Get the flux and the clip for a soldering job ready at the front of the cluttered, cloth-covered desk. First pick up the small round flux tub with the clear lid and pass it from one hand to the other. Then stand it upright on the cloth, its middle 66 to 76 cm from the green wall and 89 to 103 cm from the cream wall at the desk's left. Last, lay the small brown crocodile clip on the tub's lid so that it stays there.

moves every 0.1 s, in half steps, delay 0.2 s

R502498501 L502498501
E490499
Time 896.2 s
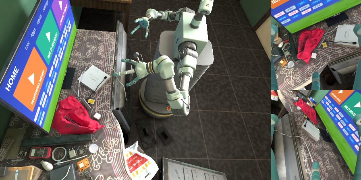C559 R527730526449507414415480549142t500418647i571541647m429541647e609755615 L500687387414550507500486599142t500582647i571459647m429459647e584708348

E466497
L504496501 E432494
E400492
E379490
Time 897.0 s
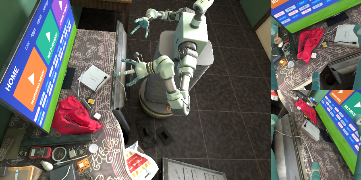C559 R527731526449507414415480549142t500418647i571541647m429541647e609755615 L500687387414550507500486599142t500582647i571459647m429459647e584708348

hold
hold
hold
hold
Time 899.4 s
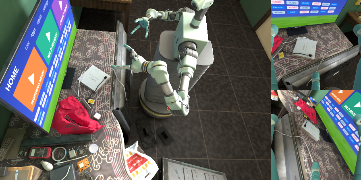C559 R527731526449507414415480549142t500418647i571541647m429541647e609755615 L499683408425538554514430570142t500582647i571459647m429459647e584709348

L508438529573514481500e500506500
L504434518579512478500e496510503
L501426507583512475500e499508502
L497422494586510473500e499508502
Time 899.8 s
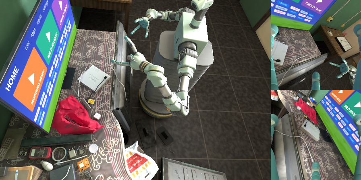C559 R527731526449507414415480549142t500418647i571541647m429541647e609755615 L500673415434517573509405530142t500582647i571459647m429459647e584710348

L491420478590510470500e499510502
L486418461593510469500e499512502
L479422444596510467500e499508502
L472428427597508465500e499510502
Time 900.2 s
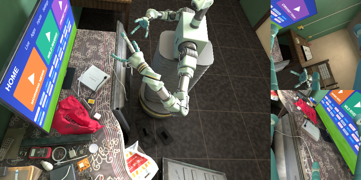C559 R527731526449507414415480549142t500418647i571541647m429541647e609755615 L498658413439486578491404475142t500582647i571459647m429459647e584712349

L463438411599508461500e499510502
L459452397601508462500e499510502
L452468385603508461500e499508502
L448486374604506459500
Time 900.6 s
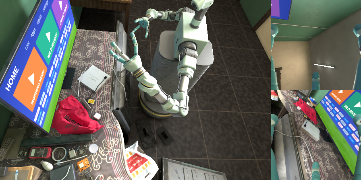C559 R527731526449507414415480549142t500418647i571541647m429541647e609755615 L492644398436456562469441426142t500582647i571459647m429459647e584713349

L445504368603504459500
L445526368602504460500
L445546368602502460500
L446564373602502460500
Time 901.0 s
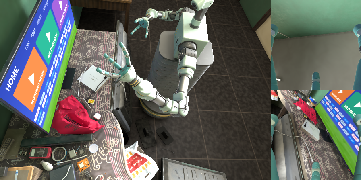C559 R527730526449507414415480549142t500418647i571541647m429541647e609755615 L481642373424443530458508410142t500582647i571459647m429459647e585714349

L452580380599500461500e499508502
L460594391596498462500
L466606401594496463500
L474612412593496465500
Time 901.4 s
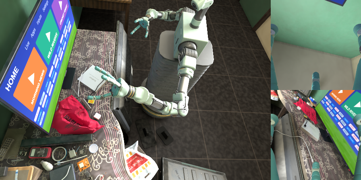C559 R527731526449507414415480549142t500418647i571541647m429541647e609755615 L470656348411455497467570436142t500582647i571459647m429459647e585716349

L483610424589494467500
L493606435585492470500
L503598447582492473500
L510590455578490475500
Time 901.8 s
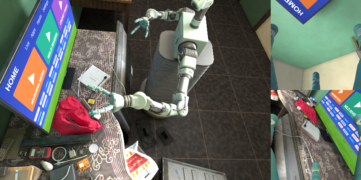C559 R527730526449507414415480549142t500418647i571541647m429541647e609755615 L465678331404485476488598487142t500582647i571459647m429459647e585717349

L515576463575490478500
L519564472569488480500
L523552478566488482500
L523542485560488484500
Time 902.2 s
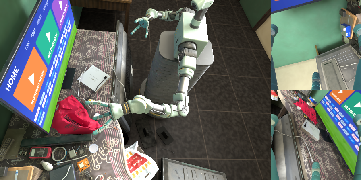C559 R527730526449507414415480549142t500418647i571541647m429541647e609755615 L466695323406514470502593536142t500582647i571459647m429459647e585716349

L524532488555488486500
L524524492549488487500
L522518496544490489500
L521512499539490491500
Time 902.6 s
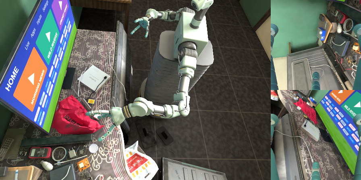C559 R527731526449507414415480549142t500418647i571541647m429541647e609755615 L470705319410534472506572569142t500582647i571459647m429459647e586714349

L520510501533492492500
L519506503528492494500e506482497
L514504503522494496500
L512500504517496498500
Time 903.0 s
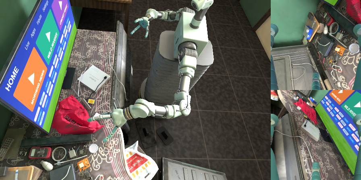C559 R527731526449507414415480549142t500418647i571541647m429541647e609755615 L473708319414546477505553585142t500582647i571459647m429459647e586710348

L509498505511498497500
L507498504505498498500
hold
hold
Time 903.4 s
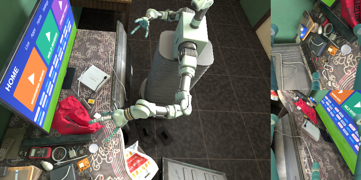C559 R527730526449507414415480549142t500418647i571541647m429541647e609755615 L475709319416550480504544590142t500582647i571459647m429459647e587709348

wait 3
L504494502
L505492503
L507492504
hold
hold
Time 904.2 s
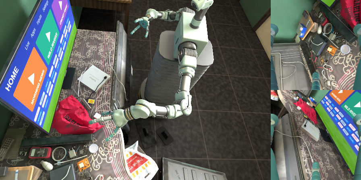C559 R527730526449507414415480549142t500418647i571541647m429541647e609755615 L475709319416550479504543590142t500582647i571459647m429459647e587709348

hold
hold
R502504501e496508498 L504504502e500500500
R502516501e496520498 L504516502e500512500
R502532501e498536499 L504530502e498528499
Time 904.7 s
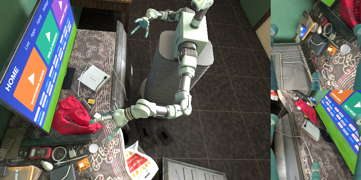C559 R527731526449507414415480549142t500418647i571541647m429541647e609755615 L475709320416550479504543590142t500582647i571459647m429459647e587709348

R504546502e501546498 L503542504e497544501
R504556502e504552497 L503554504e499554502
R504552502e501552498 L503552504e500552500
R502550501e498552499 L504548502e500548500
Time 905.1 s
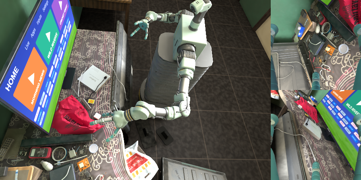C559 R527738526449507414415480549142t500418647i571541647m429541647e609760614 L475716320416550479504543590142t500582647i571459647m429459647e587714348

R502546501e496550498 L504544502e498544499
R501546503e498548499 L504542502e498544499
R503546504e498546499 L504542502e498544499
R503544504e497548501 L504542502e498544499
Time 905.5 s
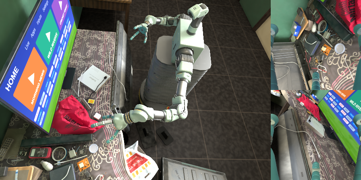C559 R527747526449507414415480549142t500418647i571541647m429541647e610770614 L475726320416550479504543590142t500582647i571459647m429459647e587724348

R502546501e497550501 L504546502e498546499
R502546501e496550498 L504546502e498546499
R502546501e498548499 L502544501e500544500
R504542502e498546499 L504540502e498542499
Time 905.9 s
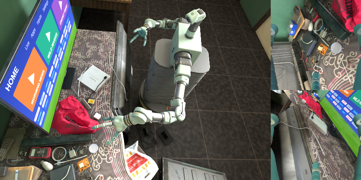C559 R527757526449507414415480549142t500418647i571541647m429541647e610779614 L475735320416550479504543590142t500582647i571459647m429459647e587733348

R504542502e497546501 L504538502e498540499
R502534501e492544503 L504532502e499534497
R502524501e490534502 L504522502e499522497
Le501508498
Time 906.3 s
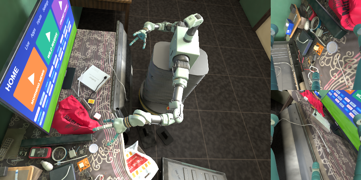C559 R527765526449507414415480549142t500418647i571541647m429541647e610787614 L475743320416550479504543590142t500582647i571459647m429459647e587742348

hold
hold
hold
hold
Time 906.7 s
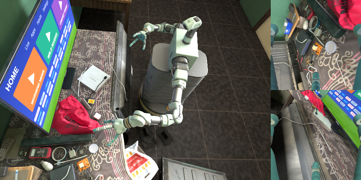C559 R527767526449507414415480549142t500418647i571541647m429541647e609792615 L475745320416550479504543590142t500582647i571459647m429459647e587745348

L497508496t500497500i498501500m502501500
L492518489t500489500i490506500m510506500
L489530483t500488500i490506500m510506500
L487536477t500490500i490506500m510506500
L483540476t500493500i491505500m509505500
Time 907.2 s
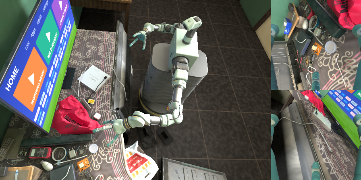C559 R527767526449507414415480549142t500418647i571541647m429541647e609792615 L475747319416550479504543590140t500578647i568461647m432461647e587745348

L484540474t500494500i490505500m510506500e491476500
L486544470t500495500i490505500m510505500e478504504
L484548469t500494500i491506500m509505500e462540512
L479550471t500493500i491506500m510506500e454554519
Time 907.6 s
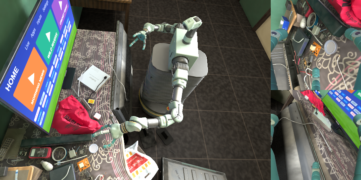C559 R527767526449507414415480549142t500418647i571541647m429541647e609792615 L471756313416550479504543590109t500565647i553469647m447469647e585742348

L480546474t500492500i492505500m508505500
L484538478t500492500i496502500m504502500
L489530483t500492500i497502500m503502500
L492522489500500500500t500501500i499500500m501501500
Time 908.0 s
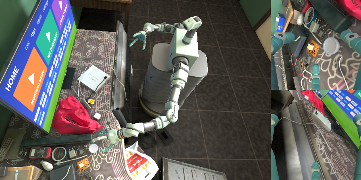C559 R527767526449507414415480549142t500418647i571541647m429541647e609792615 L467765307416550480504543590088t500557647i543475647m457475647e577750351

Lt500498500i490506499m510506499
Lt500498500i499500500m501500500
hold
Lt500496500
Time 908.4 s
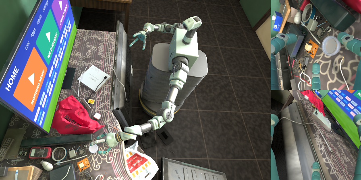C559 R527767526449507414415480549142t500418647i571541647m429541647e609792615 L465769305416550480504543590082t500554647i541477647m460477647e574753353

L502496501i502499500
hold
hold
hold
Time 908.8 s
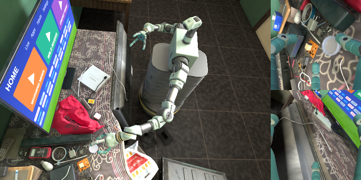C559 R527767526449507414415480549142t500418647i571541647m429541647e609792615 L465769305416550480504543590079t500549647i541476647m460476647e574753353

L494510499
L483526498
L475538496501500498500
L473540495
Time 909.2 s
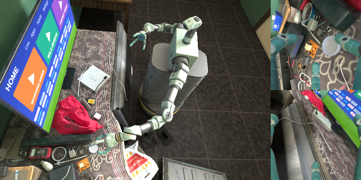C559 R527767526449507414415480549142t500418647i571541647m429541647e609792615 L464770305416550480504543590079t500548647i541476647m460476647e573753353

L475536496
L477532497498500499500
L483524498
L487516500501500498500
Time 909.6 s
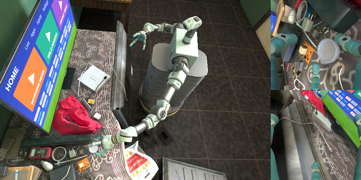C559 R527767526449507414415480549142t500418647i571541647m429541647e609792615 L459778304416551480504543590079t500548647i541476647m459476647e565756358

L493508501
L496502503500500500500
Lt500499500
hold
